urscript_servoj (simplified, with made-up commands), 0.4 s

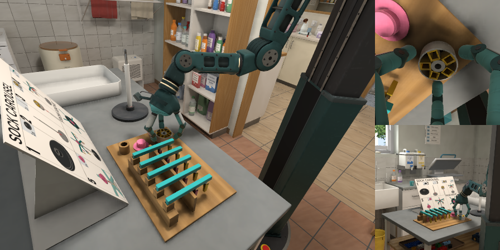R joints -16 7 84 25 -58 139, 452 147 36, 0 0 -100, -65 -76 0, 68, tips 0 -42 152, 37 21 152, -36 21 152. Torso joints 838. Base. Camera 378 701 449, -1 -83 -56, -99 -5 9
servoj([-0.2760, 0.1257, 1.4583, 0.4365, -1.0198, 2.4342])
rq_move(138)
set_thumb([0.000, -0.042, 0.152])
set_index([0.037, 0.021, 0.152])
set_middle([-0.036, 0.021, 0.152])
set_torso([0.838])
set_base([0.000, 0.000, 0.0000])

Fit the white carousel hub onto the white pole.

servoj([-0.2761, 0.1276, 1.4320, 0.4435, -0.9966, 2.4219])
rq_move(158)
set_thumb([0.000, -0.036, 0.153])
set_index([0.030, 0.017, 0.153])
set_middle([-0.031, 0.018, 0.152])
set_base([0.000, 0.000, 0.0002])
